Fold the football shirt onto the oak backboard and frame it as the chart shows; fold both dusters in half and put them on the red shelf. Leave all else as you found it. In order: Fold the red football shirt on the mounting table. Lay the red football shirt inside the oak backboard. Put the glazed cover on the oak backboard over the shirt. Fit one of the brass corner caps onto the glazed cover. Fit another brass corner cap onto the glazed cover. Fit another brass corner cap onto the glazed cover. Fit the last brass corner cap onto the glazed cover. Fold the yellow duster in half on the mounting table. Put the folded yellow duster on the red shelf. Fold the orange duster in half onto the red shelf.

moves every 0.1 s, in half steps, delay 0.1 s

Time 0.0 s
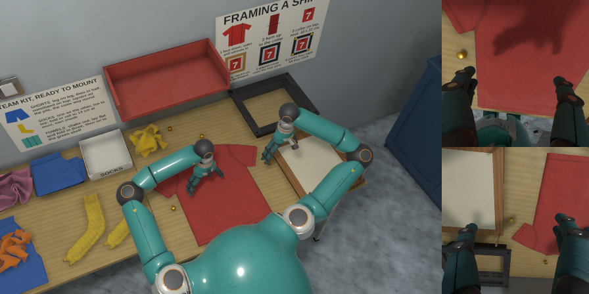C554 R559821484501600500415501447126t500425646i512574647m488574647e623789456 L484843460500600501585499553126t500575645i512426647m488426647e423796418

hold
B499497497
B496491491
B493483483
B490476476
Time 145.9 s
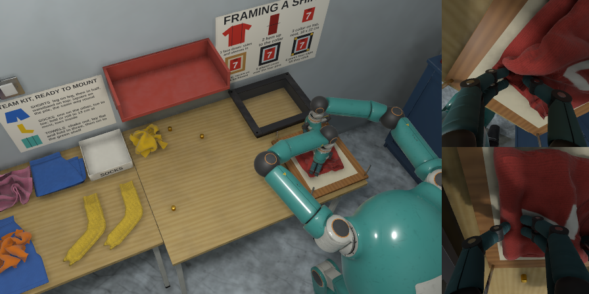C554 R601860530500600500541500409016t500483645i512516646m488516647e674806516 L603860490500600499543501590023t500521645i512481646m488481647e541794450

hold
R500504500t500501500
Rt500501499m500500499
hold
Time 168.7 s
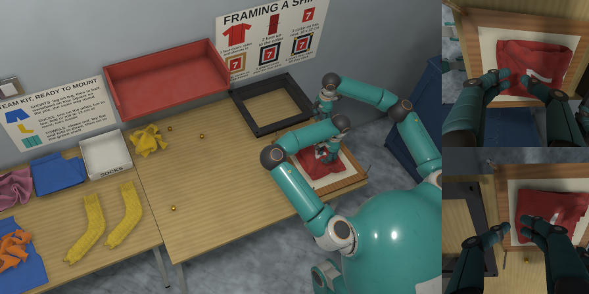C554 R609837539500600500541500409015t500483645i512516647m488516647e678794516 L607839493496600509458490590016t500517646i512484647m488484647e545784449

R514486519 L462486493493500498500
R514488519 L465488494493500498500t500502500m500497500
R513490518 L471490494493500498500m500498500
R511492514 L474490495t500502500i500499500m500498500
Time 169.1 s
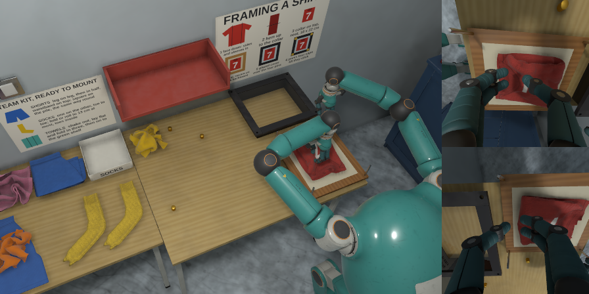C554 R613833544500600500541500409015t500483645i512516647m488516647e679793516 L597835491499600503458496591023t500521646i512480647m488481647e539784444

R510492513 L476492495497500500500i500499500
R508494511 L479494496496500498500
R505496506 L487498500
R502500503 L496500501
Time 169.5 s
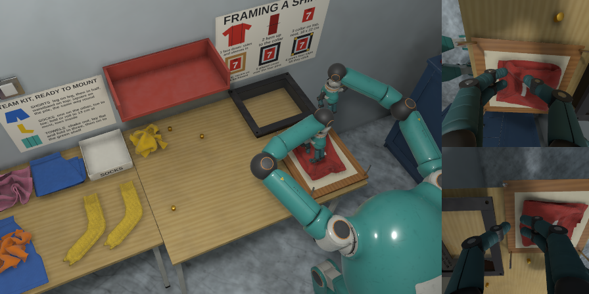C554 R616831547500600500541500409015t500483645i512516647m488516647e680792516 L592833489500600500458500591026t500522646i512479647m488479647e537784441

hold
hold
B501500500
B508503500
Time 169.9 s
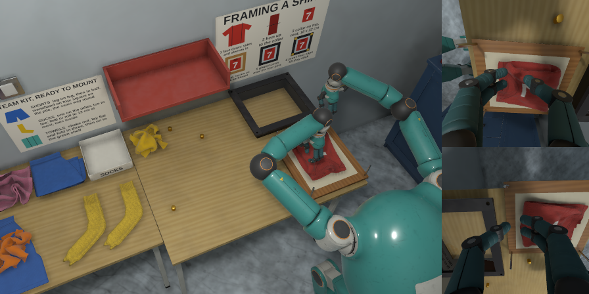C554 R616831548500600500541500409015t500483645i512516647m488516647e680792516 L592833490500600500458500591026t500522646i512479647m488479647e536784441

B518506500
B524508500
B518506500
hold
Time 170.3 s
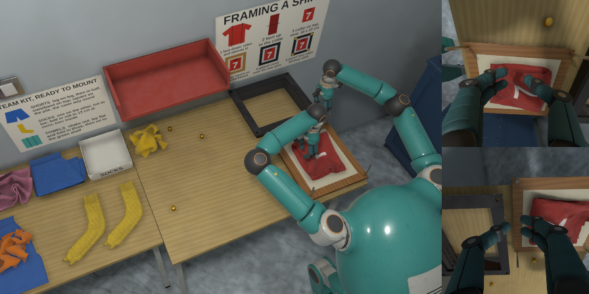C554 R610832554500600500541500409015t500483645i512516647m488516647e675792521 L586834496500600500458500591027t500522646i512479647m488479647e532784446

R505494494501500502500 B500500500
R505494494 B500500500
B502501500
B504501501
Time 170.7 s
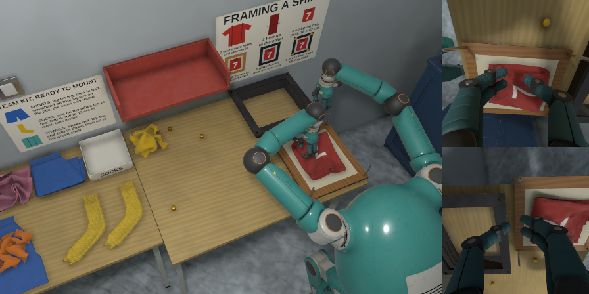C554 R610831554500600500541500409015t500483645i512516647m488516647e674792522 L586833496500600500458500591027t500522646i512479647m488479647e530784447

B504501501
B505502500
B506502499
B507502500
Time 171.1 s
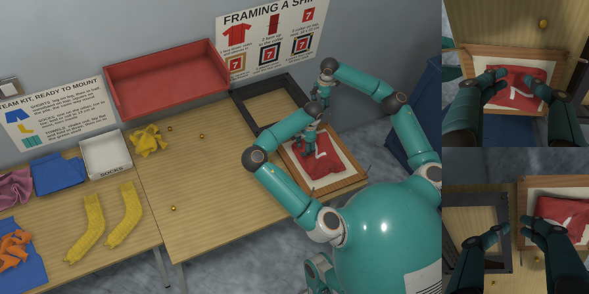C554 R609831555500600500541500409015t500483645i512516647m488516647e673792524 L584833497500600500458500591027t500522646i512479647m488479647e529784448

B507503500
B508503500
B508503500
B509503501
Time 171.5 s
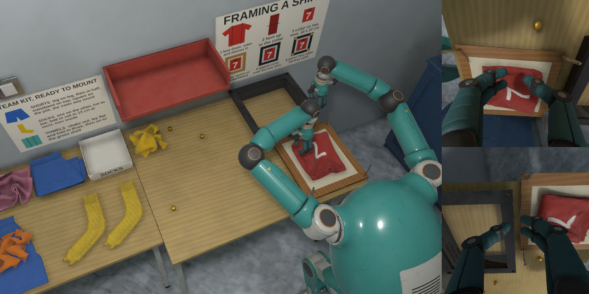C554 R606831558500600500541500409015t500483645i512516647m488516647e670792526 L582833500500600500458500591027t500522646i512479647m488479647e527784451

L500500500 B509503500
B510503500
B510503500
B510503500
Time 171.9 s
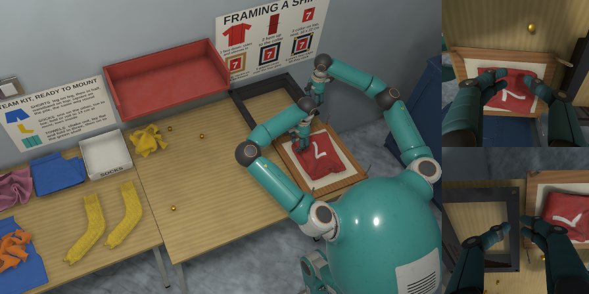C554 R603831561500600500541500409015t500483645i512516647m488516647e667792529 L579833503500600500458500591027t500522646i512479647m488479647e524784454

B510503500
B510504500
B510504500
B510503500
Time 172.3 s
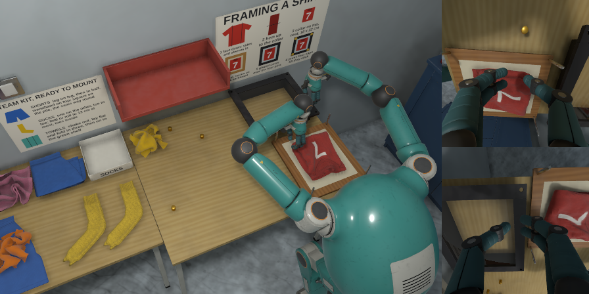C554 R600831565500600500541500409015t500483645i512516647m488516647e664792533 L575833507500600500458500591027t500522646i512479647m488479647e521784457

B510503501
B509503500
B509503500
B509503500
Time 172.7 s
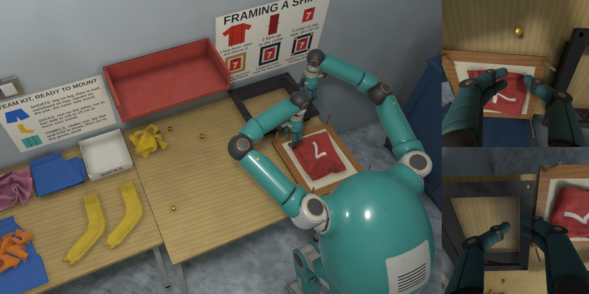C554 R597831568500600500541500409015t500483645i512516647m488516647e661792536 L572833510500600500458500591027t500522646i512479647m488479647e517784461

B508503500
B508503500
B507502500
B506502500
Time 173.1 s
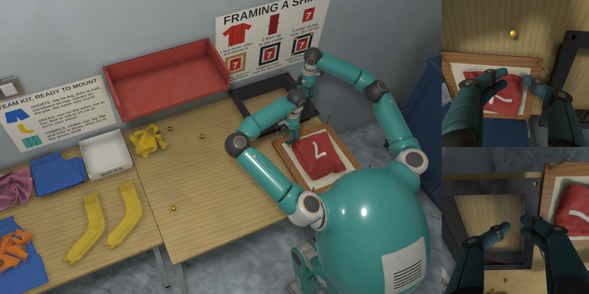C554 R594831571500600500541500409015t500483645i512516647m488516647e658792539 L570833513500600500458500591027t500522646i512479647m488479647e515784463

B505502500
B505502500
B504501500
B503501500
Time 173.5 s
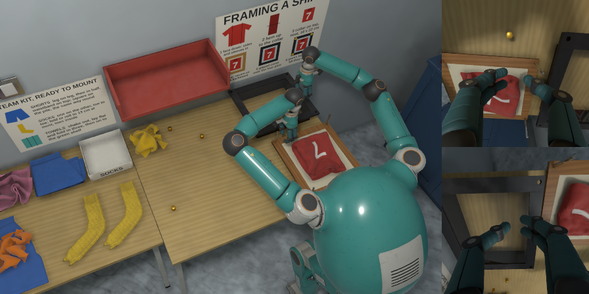C554 R592831572500600500541500409015t500483645i512516647m488516647e657792541 L568833514500600500458500591027t500522646i512479647m488479647e513784465

B503501500
hold
hold
hold
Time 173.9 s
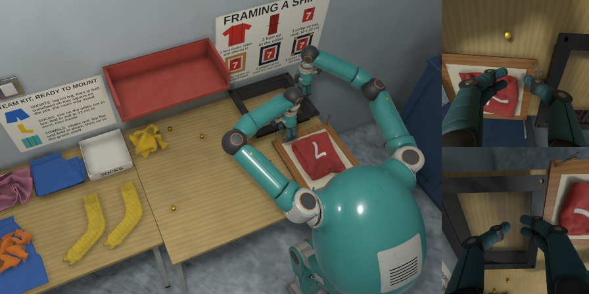C554 R591831573500600500541500409015t500483645i512516647m488516647e656792542 L567834515500600500458500591027t500522646i512479647m488479647e512784466

hold
hold
hold
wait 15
R502500503498506501500t500499500i500501500m500501500 L492500499502506499500i500499500
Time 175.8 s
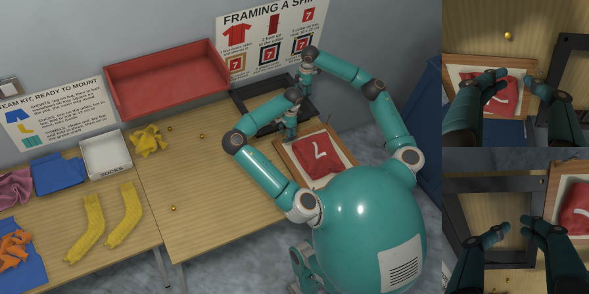C554 R592831573500600500541500409015t500483645i512516647m488516647e656792542 L567833515500600500458500591027t500522646i512479647m488479647e512784466

R505500504498510504500t500498500i500502500m500502500 L486500498503512498500t500501500m500499500
R506500505498512504500 L483500498505514496500
R506500505498514504500t500498500i500502500m500502500 L482500499505514496500t500501500i500498500m500498500
R506500505496514505500 L480500497506514495500t500501500
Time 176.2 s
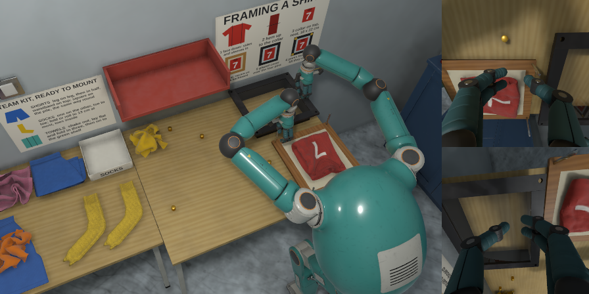C554 R593831574498600499534500406019t500481645i512517647m488517647e657793542 L564833515502600503466498594028t500523646i512478647m488478647e510785464

R506500505496514505500t500498500i500502500m500502500 L480502497506514495500t500502500
R508500507498516504500t500499500m500501500 L479500498505516496500t500501500m500499500
R508500507496518505500t500498500i500502500m500502500 L479500498505518496500t500502500i500499500m500498500
R509498508496520505500 L477502500506520495500
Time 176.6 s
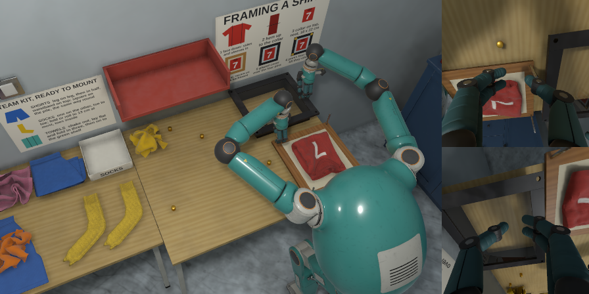C554 R594831575494600498523499403022t500480645i512519647m488519647e660794543 L560833515506600506477495597031t500525646i512477647m488477647e506787459

R507498510496520505500t500498500i500502500m500502500 L476502501508520494500t500502500i500498500m500498500
R507500510496520508500 L474502499508522494500
R510502510496522508500t500498500i500503500m500503500 L474502499508522494500t500502500i500498500m500498500
R510500510495524506500m500502500 L474502502508524494500i500498500
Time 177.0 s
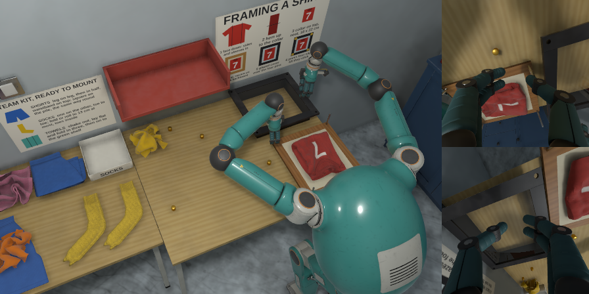C554 R596831577488599496508497400026t500478645i512521647m488521647e664795544 L554834515511599511492490599035t500526646i512475647m488475647e502790453

R508498511495524506500t500497500i500503500m500503500 L474502505510526493500t500502500i500498500m500498500
R510500513494526509500 L475502506510528493500i500498500
R512502513494528509500t500497500i500503500m500503500 L476504508510528493500t500502500i500498500m500498500
R514500515490528510500e521500504 L477504510514528492500
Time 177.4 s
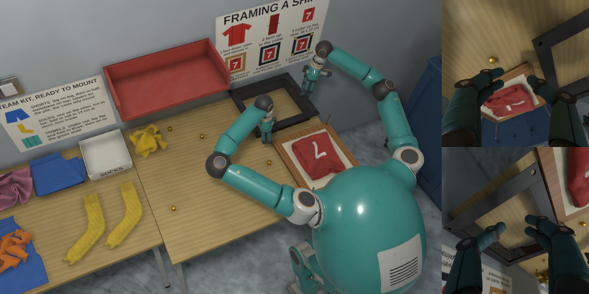C554 R598831580481598496488493401032t500475645i512524647m488524647e668796545 L549834516519597515512483598039t500528646i512473647m488473647e498793447

R511500514484526509500t500497500i500503500m500503500 L477506510517528492500t500502500i500498500m500498500e487510470
R512500519483526510500t500498500 L480508510518528491500e486508465
R511502522481526512500t500497500i500502500m500503500 L480512510520528490500i500498500
R512506523478526511500m500502500 L480516510520528490500m500499500
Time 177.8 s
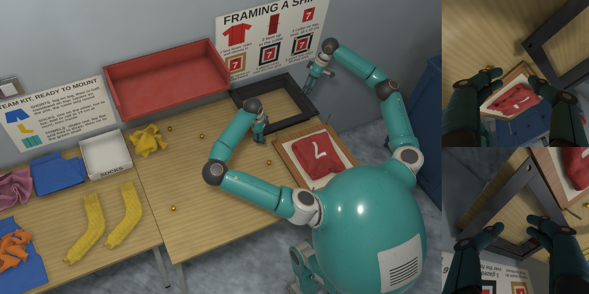C554 R600831583472595490470481407037t500472645i512527647m488527647e672797546 L544836518529593522530469590043t500530646i512471647m488471647e495795441

R512506523480526513500t500498500i500502500m500502500 L480518513520530490500t500502500i500498500m500498500
R512506523481526512500i500502500 L480520513521530492500
R512508523480526510500t500498500i500503500m500503500 L481520514521528492500m500498500
R508508521480526510500t500498500 L481522514520528490500
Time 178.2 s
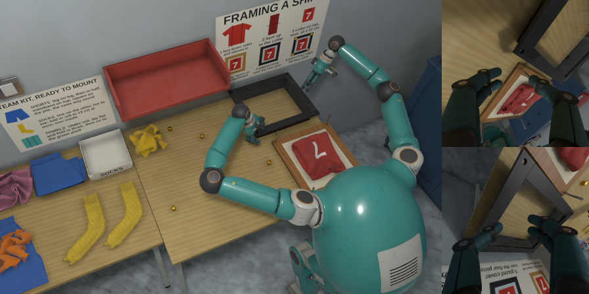C554 R603832588460590482454464419042t500470645i512529647m488529647e675800546 L540840521540587528546454576046t500532646i512469647m488469647e493800435

R507510522481526512500t500497500i500503500m500503500 L479524518522530489500t500501500i500498500m500498500
R506510521481526512500 L480524523521528492500m500499500
R506512518481524512500t500498500i500502500m500502500 L482522523521528492500t500502500m500499500
R505510516481524512500 L482520526520526493500
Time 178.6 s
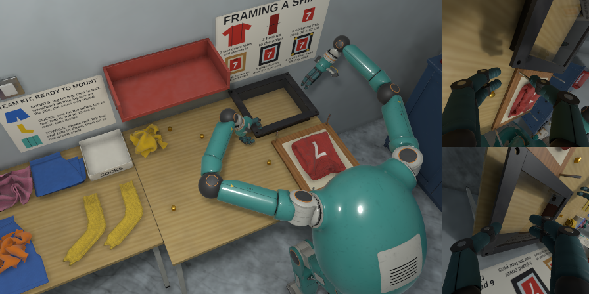C554 R604834592449583479444449435047t500467645i512532647m488532647e676804547 L536844526552579532557440556048t500533646i512468647m488468647e492805434

R502512516482522509500t500499500 L480520530518524494500
R501518514482518509500i500501500 L481520537515520496500
R498524514480516510500 L479522546514514499500
R500528513480514510500 L479522551513512500500
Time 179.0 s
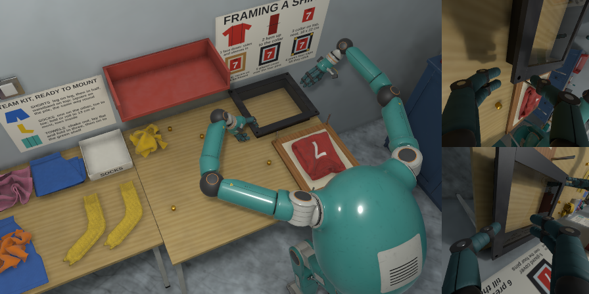C554 R605838595439576476439436452049t500466645i512533647m488533647e678808547 L532849533561573531562432538050t500534646i512467647m488468647e493812439

R498532511482512509500 L480520553511510502500e517516550
R497530510486510508500 L481514552508508501500
R498528507488508507500 L482508549508508501500
R498526504 L483506543
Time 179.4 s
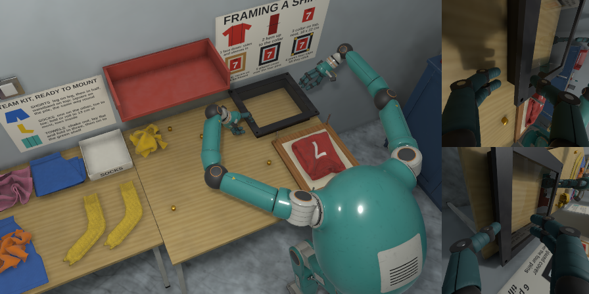C554 R604844598432568473440427466049t500466645i512533647m488533647e676813547 L527852544563571532565430528050t500534646i512467647m488468647e496816450

R498522504498502501500 L483502540
R498520504 L485502536
R498522501 L485502534
R498520501 L487500532
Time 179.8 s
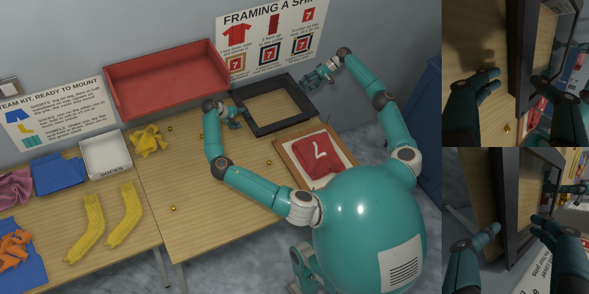C554 R604849598431567473441426469049t500466645i512533647m488533647e675816547 L524853553563571532566429526050t500534646i512467647m488468647e502818460

R498518501 L487500532
R497518500 L486500531
R497516500 L488500527
R498510501 L494502515
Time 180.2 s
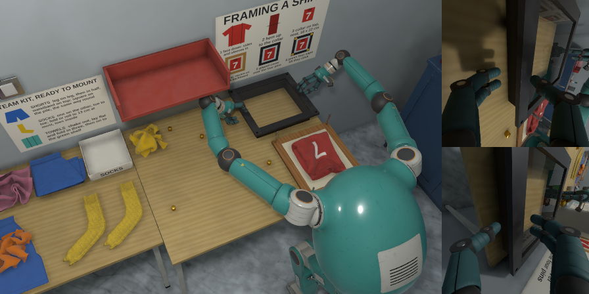C554 R603853598431567472441426469049t500466645i512533647m488533647e675818547 L521853559563571532566429526050t500534646i512467647m488468647e509817469

hold
L498500501
hold
hold
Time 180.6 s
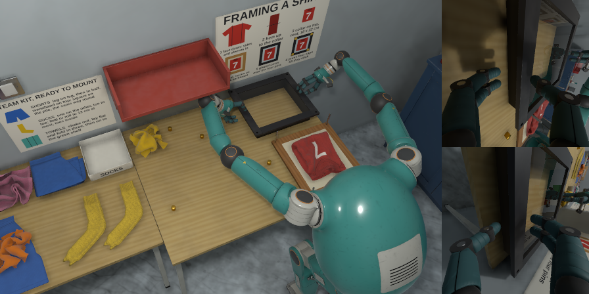C554 R603854598431567473441426468049t500466645i512533647m488533647e674819547 L520853561563571533566430526050t500534646i512467647m488468647e511816473

R500500500
R498500497 L504500502
R495502496t500501500i500499500m500499500 L510500503t500499500i500501500
R493502498 L511502504
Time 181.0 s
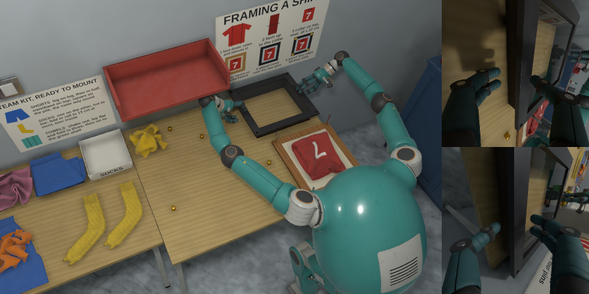C554 R603854598431567473441426469049t500466645i512533647m488533647e674819547 L521853561563571532566430526050t500534646i512467647m488468647e511816473

R493500498 L509502506
R493500498i500499500m500499500 L511502504t500499500m500501500
R492500496t500501500 L512500503
R492502496 L510500503
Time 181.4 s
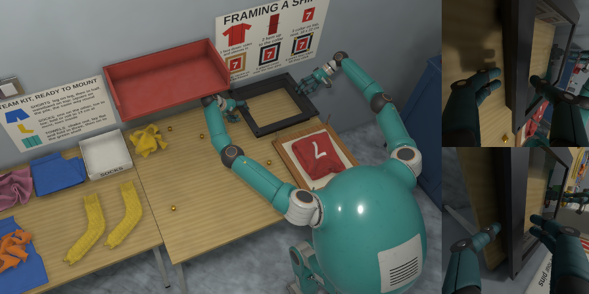C554 R601854598431567473441426469048t500467645i512532647m488532647e674819547 L523853562563571532566430526048t500533646i512468647m488468647e512817473

R495502496 L509500506
R495502496 L511500504
R493500498t500501500i500499500m500499500 L511500504t500499500i500501500m500501500
R493500498 L508502504
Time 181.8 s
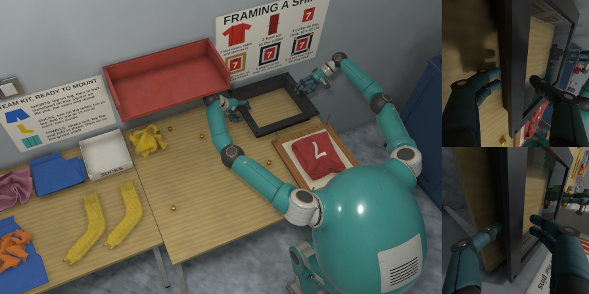C554 R600855597431567473441426469047t500468645i512532647m488532647e674820547 L525853563563571532566430526048t500533646i512468647m488468647e512817473

R493500498 L511502504
R492502496 L511500504t500499500i500501500m500501500
R492502496i500499500m500499500 L511500504
R493502498 L511500504
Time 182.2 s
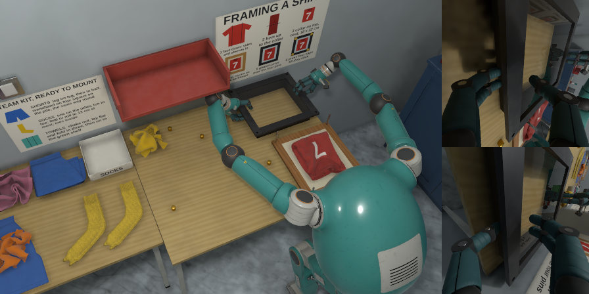C554 R598855596431567473441426468045t500468645i512531647m488531647e673820547 L528854564563571532566430526046t500532646i512469647m488469647e512817473

hold
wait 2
Rt500501500i500498500m500498500 Lt500497499i500502499m500502499
Rt500505499i500495499m500495499 Lt500493499i500505499m500505499
Rt500501500i500498500m500498500 Lt500498500i500502500m500502500
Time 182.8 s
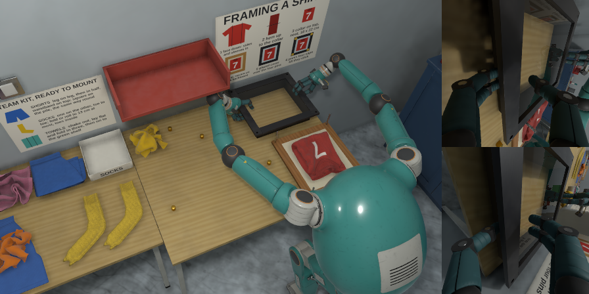C554 R598855596431567473441426468043t500469645i512530647m488529647e673820547 L529854564563571533566430526043t500530645i512470647m488470646e512817474

Rt500506499i500495499m500495499 Lt500495499i500505499m500505499
Rt500499500i500499500m500499500 Lt500500501i500500501m500500501
Rt500504499i500497499m500496499 Lt500496499i500503499m500503499
Rt500501500i500499500m500499500 Lt500500501i500501500m500501500
Rt500503500i500498500m500498500 Lm500501500
Rt500507499i500495499m500495499
Rt500500501i500500501m500501501
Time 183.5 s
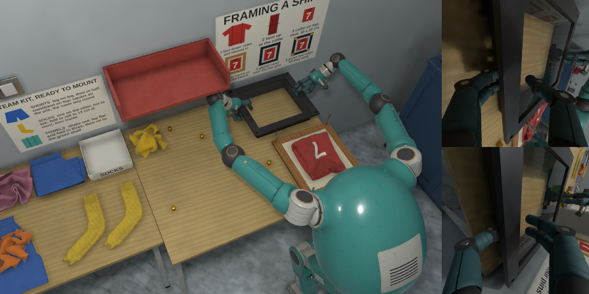C554 R598855596431567473441426468032t500475645i512524646m488524646e673820547 L529854564563571533566430526034t500526646i512475646m488475646e512817474

Rt500501500i500499500m500499500 Lt500498499
Rt500504499i500497499m500496499 Lt500494498i500503499m500503499
Rt500509497i500492498m500492498 Lt500498499i500500501m500500501
Rt500508498i500494499 Lt500495499i500503500m500503500
R499498498t500497501i500502501m500503501 Lt500491498i500506499m500507499
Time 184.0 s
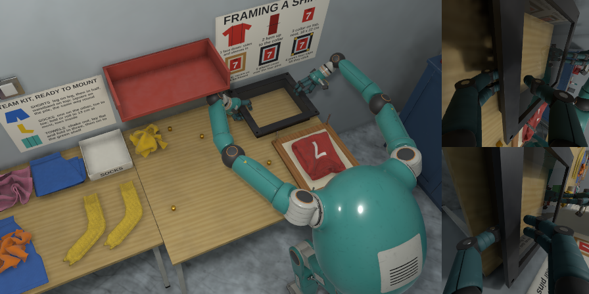C554 R598855596431567473441426469023t500479644i512520645m488519645e673820547 L529854564563571533566430526030t500522645i512476646m488476646e512817474

Rt500495503i500505502 Lt500501501i500501500m500501500
Rt500499501i500501501m500501501 L500500500t500498500i500503500m500503500
Rt500506498i500496499m500495499 Lt500503502i500499501m500499501
Rt500512496i500491498m500491498 Lt500497500i500502500m500503500
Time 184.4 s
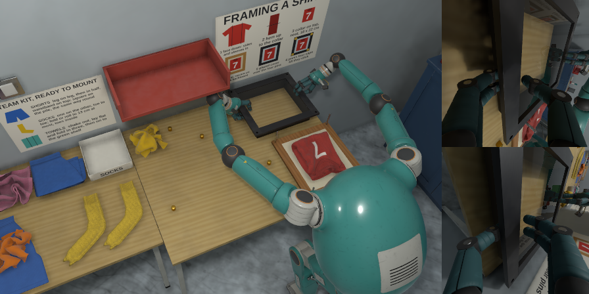C554 R598855596431567473441426469028t500476646i512521646m488521646e673820547 L529854564563571533566430526024t500519645i512479646m488479646e512817474

Lt500502501i500501500m500501500
Rt500506498i500496499m500497499 Lt500501500i500500501
Rt500508497i500494498m500495498 Lt500497499i500502499m500503499
Lt500492497i500505498m500506498
Rt500510497i500493498m500493498 Lt500499500i500502500m500502500
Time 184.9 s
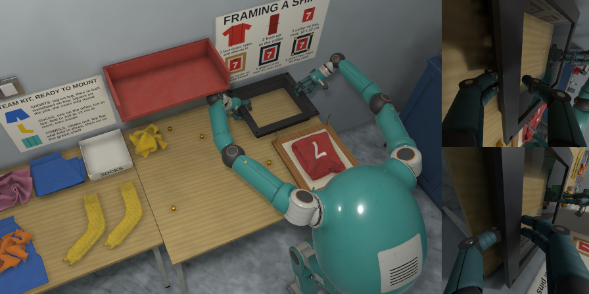C554 R598855596431567473441426469017t500482644i512517645m488516645e673821547 L529854564563571533566430526022t500519645i512480647m488481646e512817474

Rt500509498 Lt500500501i500501500m500501500
Lt500498500i500502500m500503500
R500498500499500498500
Lt500496499i500503500m500504499
hold
